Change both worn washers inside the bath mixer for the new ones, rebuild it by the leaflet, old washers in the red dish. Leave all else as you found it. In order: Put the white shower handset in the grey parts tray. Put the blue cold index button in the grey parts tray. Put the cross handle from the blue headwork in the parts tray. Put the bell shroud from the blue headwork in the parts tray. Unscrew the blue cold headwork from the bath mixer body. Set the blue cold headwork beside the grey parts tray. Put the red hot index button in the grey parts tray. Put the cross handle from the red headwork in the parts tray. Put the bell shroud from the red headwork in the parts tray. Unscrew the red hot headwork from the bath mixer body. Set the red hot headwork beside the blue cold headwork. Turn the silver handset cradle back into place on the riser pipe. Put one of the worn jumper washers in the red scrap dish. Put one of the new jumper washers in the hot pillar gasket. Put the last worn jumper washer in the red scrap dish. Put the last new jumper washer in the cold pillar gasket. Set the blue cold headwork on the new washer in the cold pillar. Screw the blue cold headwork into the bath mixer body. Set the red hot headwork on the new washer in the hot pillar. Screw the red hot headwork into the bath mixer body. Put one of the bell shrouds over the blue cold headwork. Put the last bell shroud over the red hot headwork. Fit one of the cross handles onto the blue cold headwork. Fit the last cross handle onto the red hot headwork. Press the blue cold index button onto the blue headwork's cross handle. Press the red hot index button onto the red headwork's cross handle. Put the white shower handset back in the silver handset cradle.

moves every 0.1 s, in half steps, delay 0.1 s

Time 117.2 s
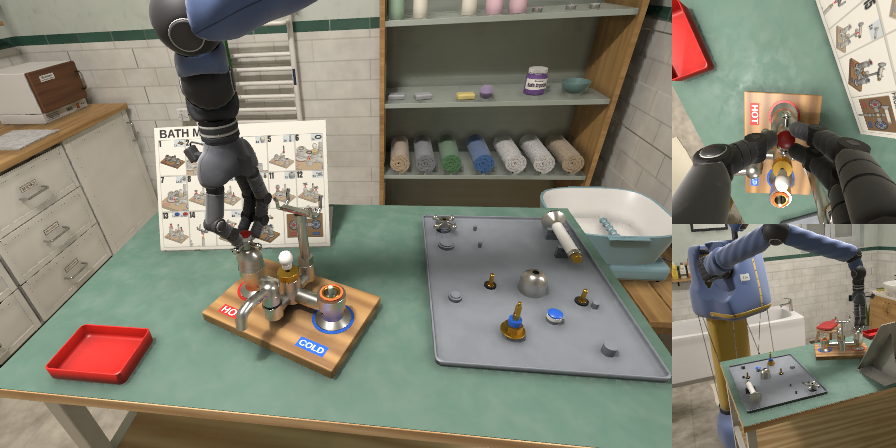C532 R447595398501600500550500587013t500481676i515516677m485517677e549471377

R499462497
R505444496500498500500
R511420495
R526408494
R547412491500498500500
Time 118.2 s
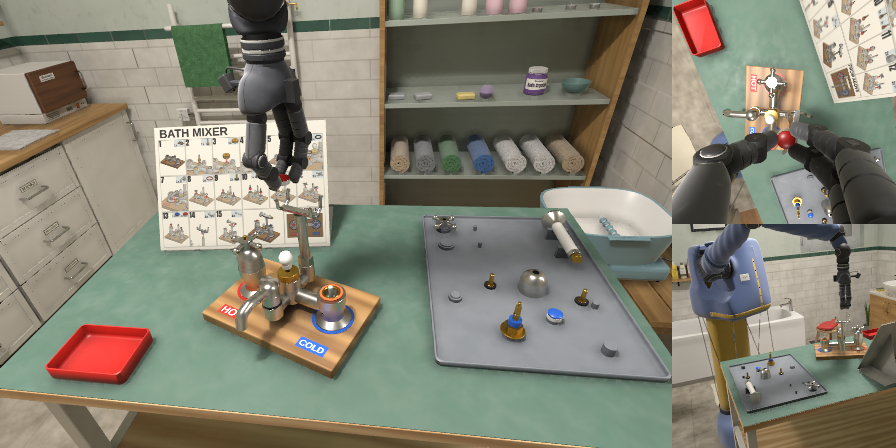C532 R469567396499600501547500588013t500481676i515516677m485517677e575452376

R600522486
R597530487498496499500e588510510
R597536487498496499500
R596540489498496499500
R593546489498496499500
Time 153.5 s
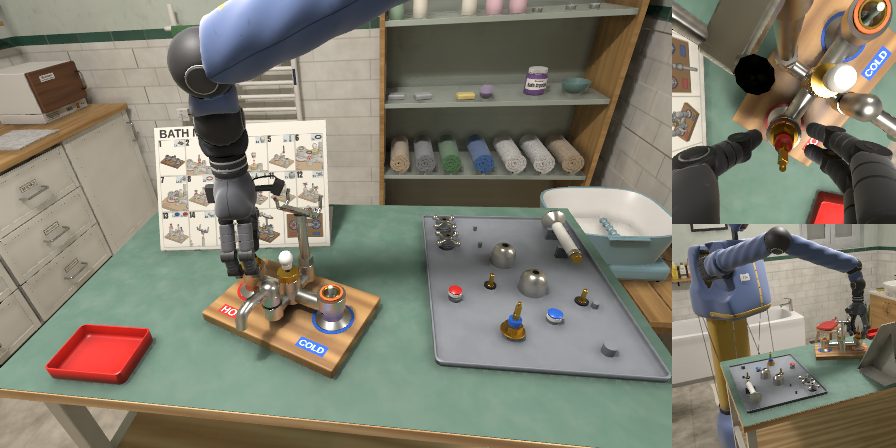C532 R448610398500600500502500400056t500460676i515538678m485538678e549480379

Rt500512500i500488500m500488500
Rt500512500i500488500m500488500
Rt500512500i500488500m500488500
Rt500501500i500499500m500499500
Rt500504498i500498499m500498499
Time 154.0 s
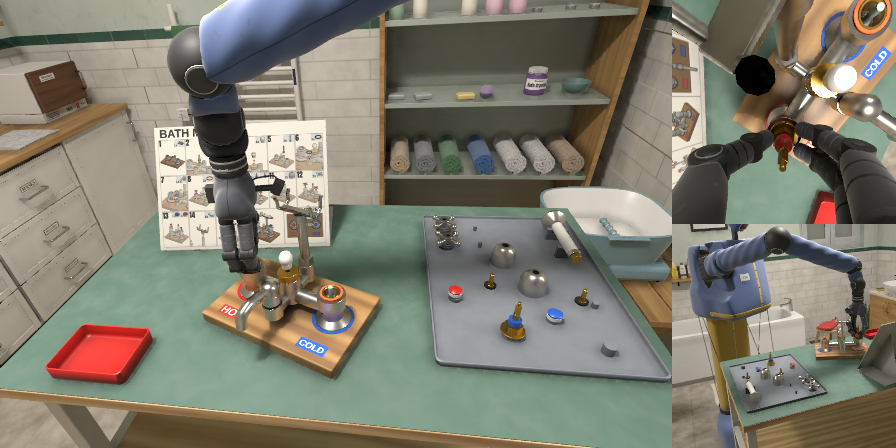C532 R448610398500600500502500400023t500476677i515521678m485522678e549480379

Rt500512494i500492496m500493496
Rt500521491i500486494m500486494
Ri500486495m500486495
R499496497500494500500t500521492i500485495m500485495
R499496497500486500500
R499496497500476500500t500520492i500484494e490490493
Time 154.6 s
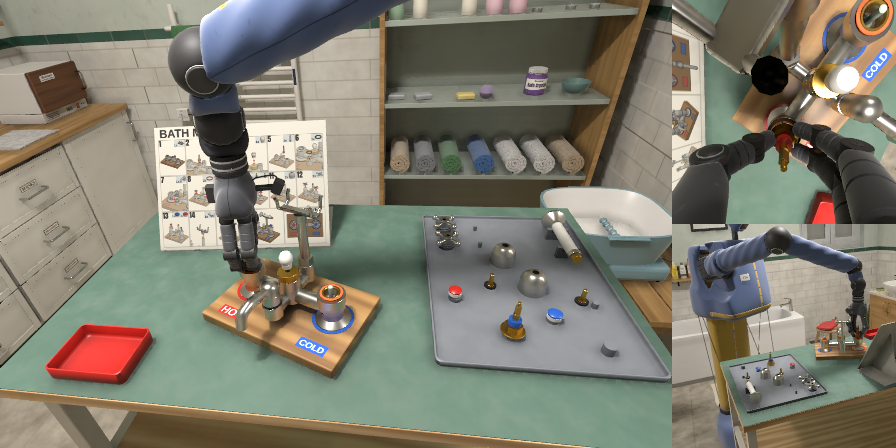C532 R448610398500600499505500400020t500478676i515521678m485520677e549480379

R498496496503464499500
R498496496503452499500
R498496496503440499500
R498496496503424499500
R498496496503408499500e476466478
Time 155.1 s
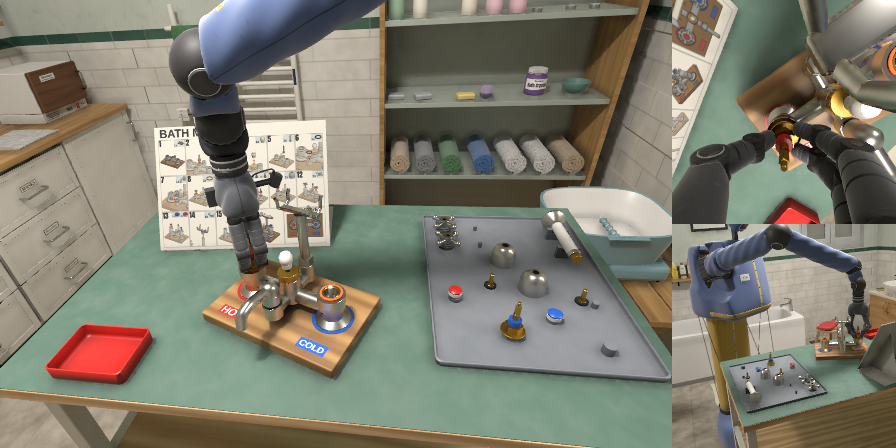C532 R448610398500600499546500411020t500478676i515520678m485520678e547475377

R498496496503398499500
R496496495503394499500
R495496497502396501500
R496496495502396501500e472464471
R498494496502396501500
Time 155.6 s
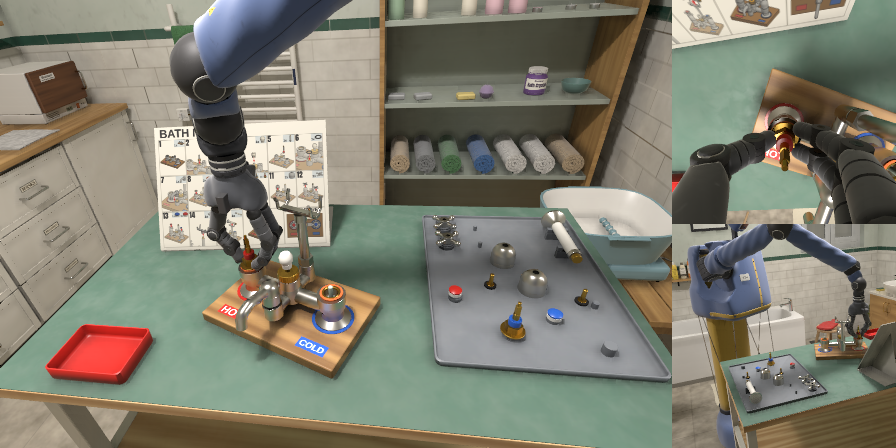C532 R448610398500600499599499485020t500479676i515521678m485521678e540465371

R498494496502396501500
R498494496502396501500
R497494498502396501500
R497494498501400503500
R497494498501404503500e486492488
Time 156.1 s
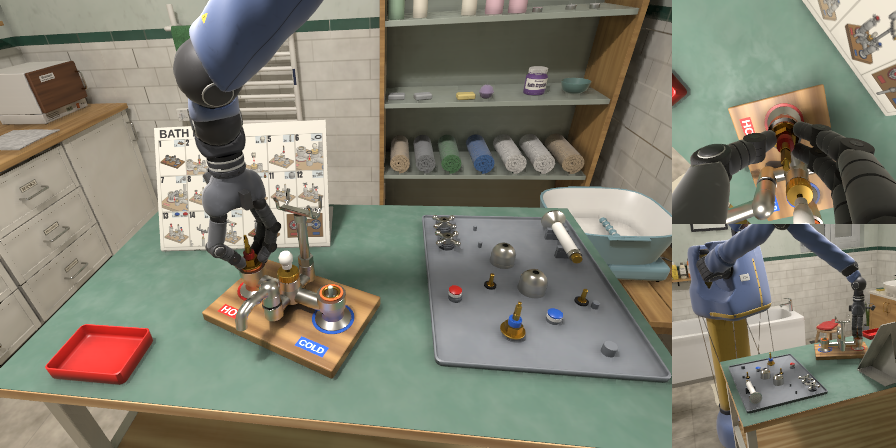C532 R448610398501600500567499575019t500480676i515521678m485522678e532455361

R498494499500414500500e499508504
R498494499500434500500e510518517
R497494501499458502500e515520520
R497494501499480502500
hold
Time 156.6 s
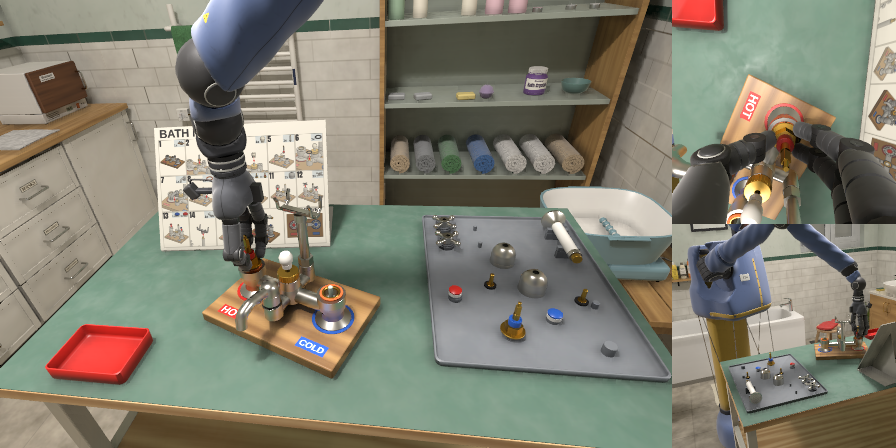C532 R448610398501600500513500599019t500479676i515521678m485521678e532454361

hold
R499498497500500500500
hold
hold
hold
Rt500518492i500485494m500485494
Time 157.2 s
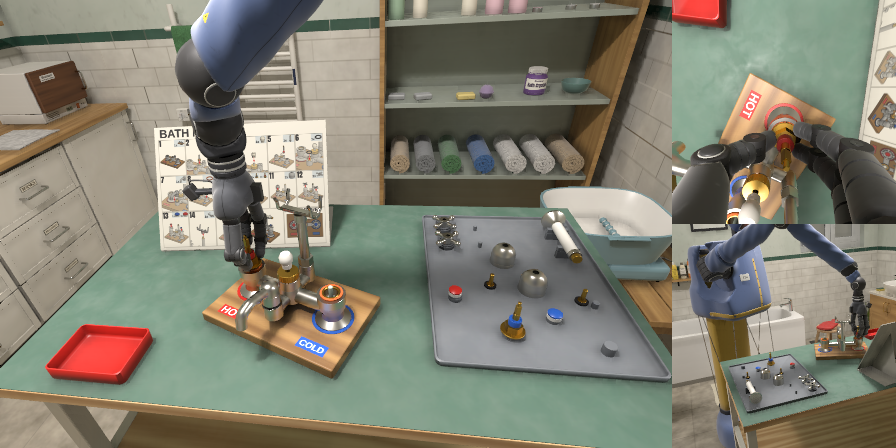C532 R448610398501600501509499600019t500480676i515521678m485521678e532454360

R498496499t500509497i500493498m500493498
R497496501499498502500t500499500i500501500m500501500e505518513
R497496501499500502500t500498500i500502500m500502500e509518516
R497496501499508502500t500497500i500503500m500503500e505516511
R497496501500526500500t500497500i500505500m500505500e505520513
R499496497500548500500t500496500i500505500
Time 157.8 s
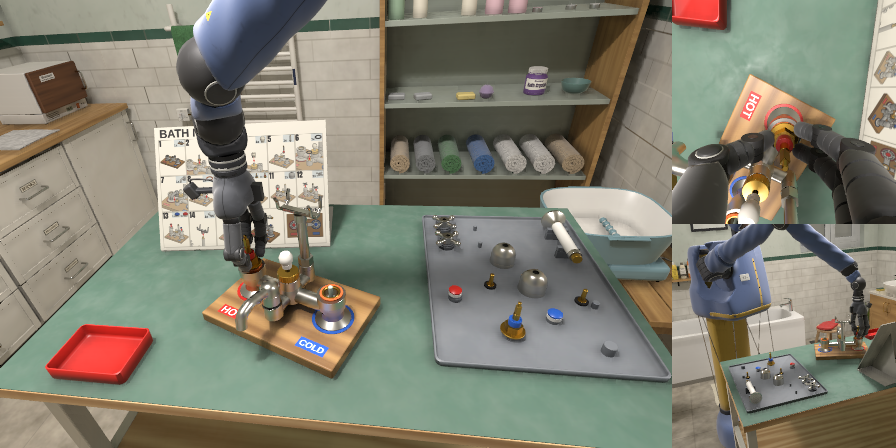C532 R448610398500600500511500599024t500476676i515523678m485523678e534455362

R499496497500574500500t500496500m500503500
R499500497500596500500
R499500497499606502500
R501500496499606502500
R499498497500606500500e516546526
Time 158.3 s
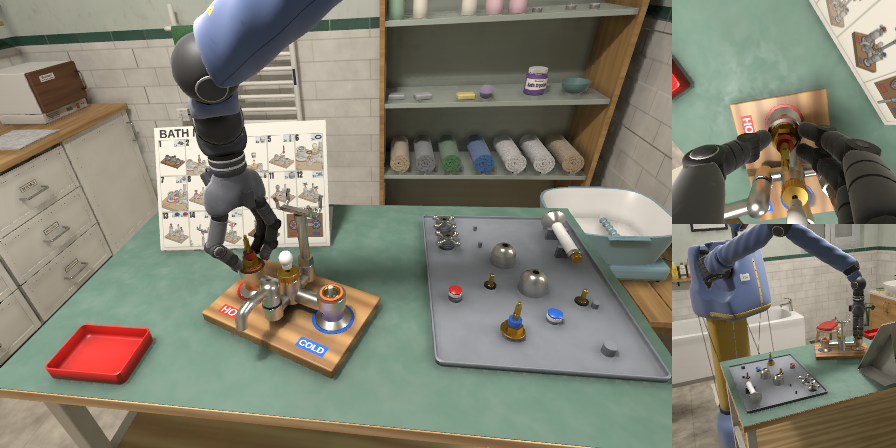C532 R447609398499600500575501566033t500472676i515527678m485527678e540463370

R499498497500606500500
R498498496500606500500
R499498497498606499500
R499498497500604500500e509546518
R499498497500602500500
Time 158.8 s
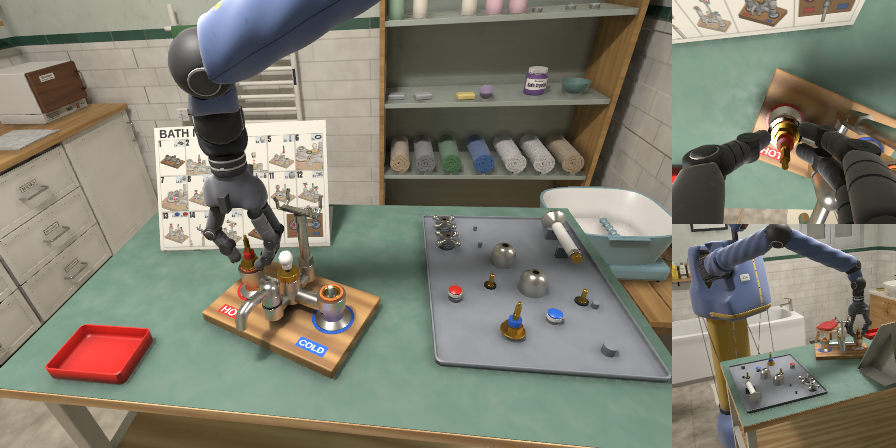C532 R447609398500600500596500472033t500472676i515527678m485527678e546475377

R499498497500602500500
R499500497500602500500
R499500497500600500500e506542512
R501500496500600500500
R499498497500602500500
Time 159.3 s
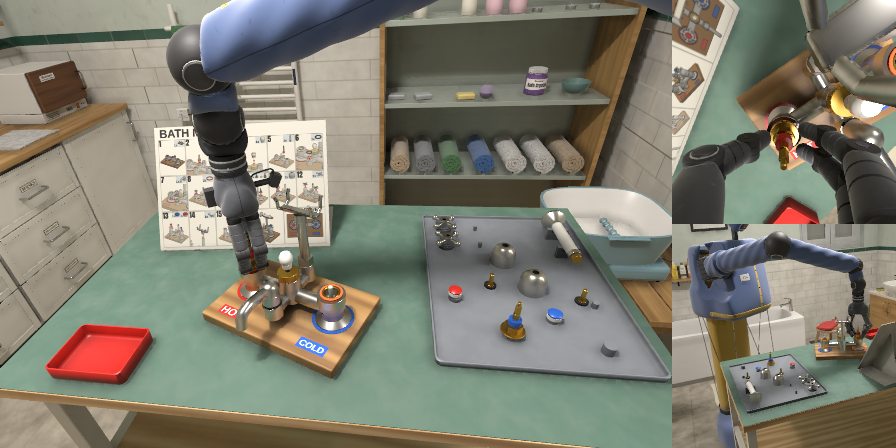C532 R447609398500600500540500408033t500472676i515527678m485527678e550486382

R499498497500602500500e500540507
R499498497500600500500
R498498496500598500500
R498498496499596502500e501536506
R499498497499596502500
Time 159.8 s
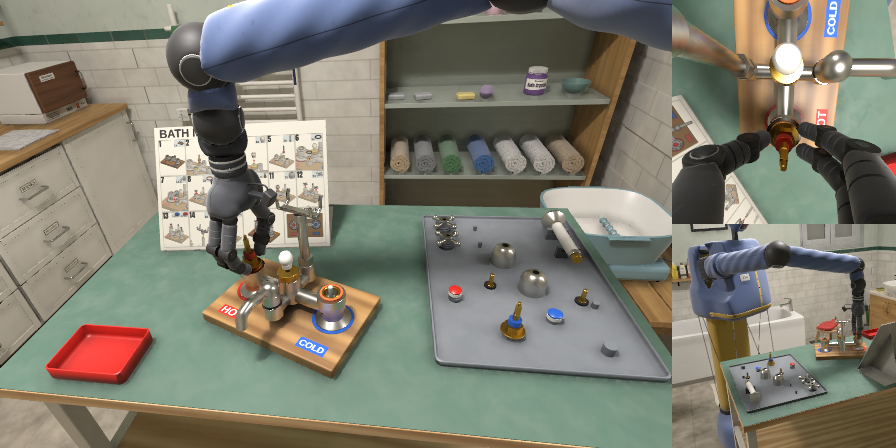C532 R447609398500600500440500420033t500472676i515527678m485527678e552496384

R499498497500598500500
R499500497500598500500e496534502
R499498497500596500500
R499498497500596500500
R499498497500594500500e497524501
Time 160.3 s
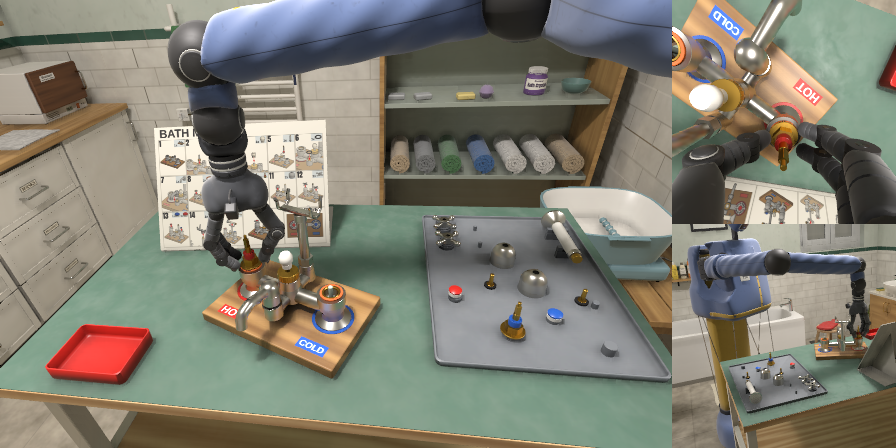C532 R447609398500600500400500499033t500472676i515527678m485527678e554504385

R499498497500578500500e492496497
R498498496500558500500e493474495
R498496496500532500500
hold
hold
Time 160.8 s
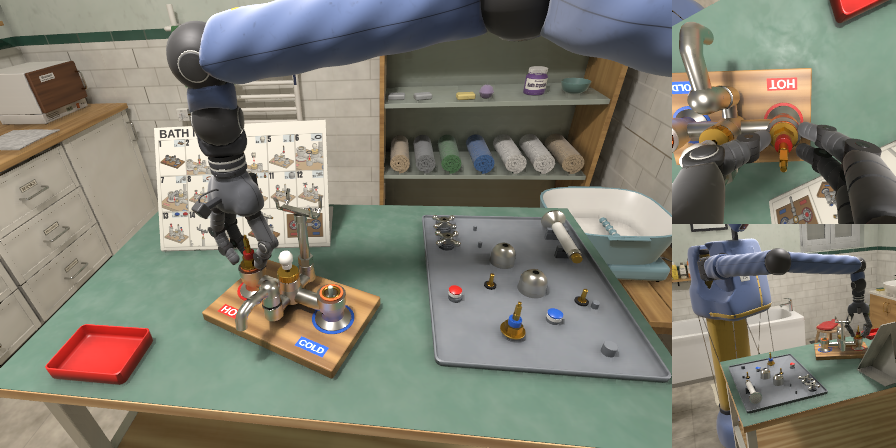C532 R447609398500600500419500559033t500471676i515527678m485527678e553503385

hold
hold
Rt500506500i500493500m500493500
Rt500511500i500488500m500488500
Rt500511500i500489500
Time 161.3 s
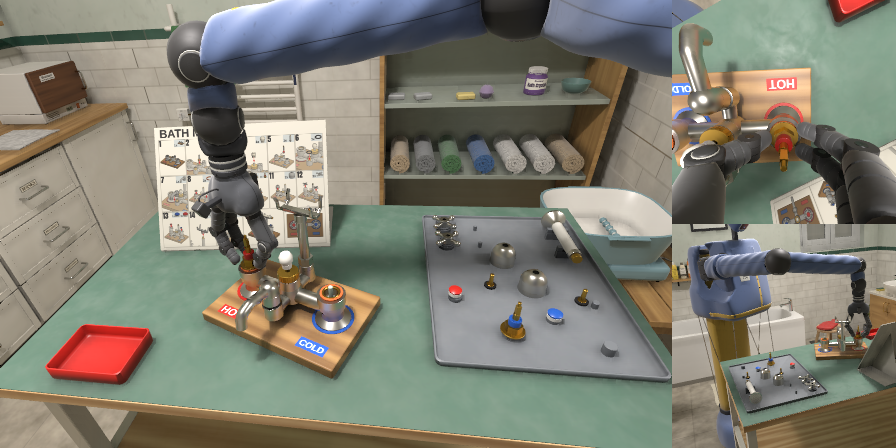C532 R447609398500600500419500559028t500474676i515524678m485524678e553503385

Rt500502499i500499499m500499499
Rt500504498i500498498m500498498
Rt500505497
R499498497502494501500t500510497i500493498m500492498e497486498
R499498497502476501500t500511497i500492498e492466494
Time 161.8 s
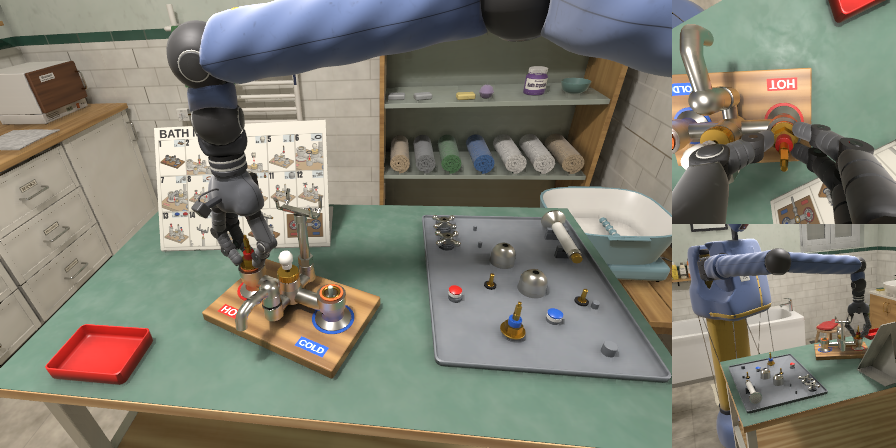C532 R448609398500600500419500558021t500477676i515520678m485520678e553503385

R499498497500452500500
R498498499500428500500t500512496i500491497m500491497
R498498499500410500500
R498498499501402498500t500513496i500490497m500490497
R498498499501402498500
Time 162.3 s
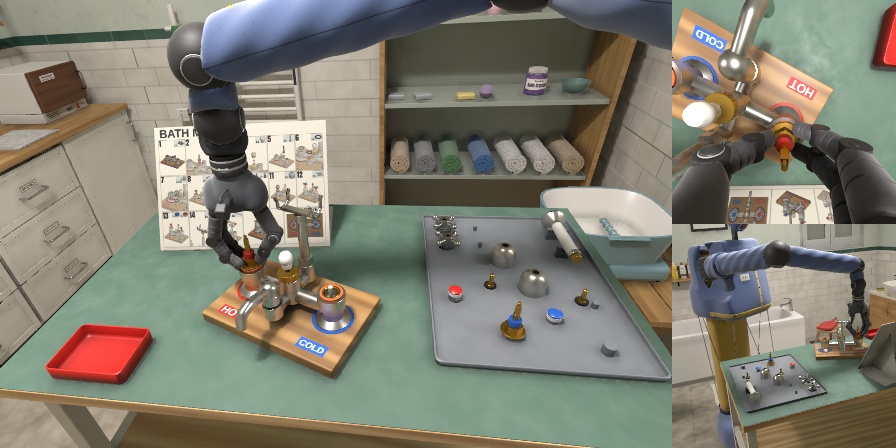C532 R448609398500600500400500501019t500478676i515520678m485520678e552495384

R498498499500400500500t500515495i500489496m500489496e490468490
R498498499500398500500
R498498499503398499500
R497498498503398499500e483466486
R497496498500398500500
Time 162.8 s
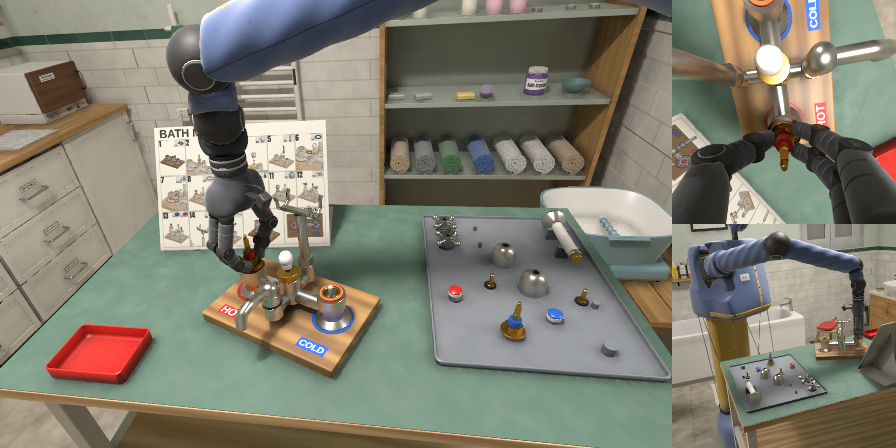C532 R448609398500600500441500419019t500478677i515520678m485520678e550486381

R497496498500398500500
R497496498503398499500e479462481
R498496496503396499500
R498496496501396498500
R497496498501394498500e475462476
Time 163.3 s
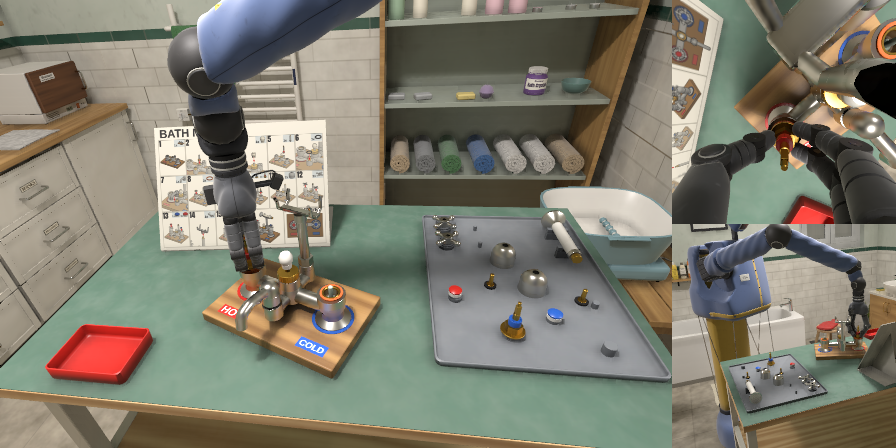C532 R448609398500600500534500406019t500479677i515520678m485520678e546475377

R497496498502394501500
R498496496502394501500i500487496m500487496e473460472
R499496497503392499500
R497496498503392499500
R498496499500392500500
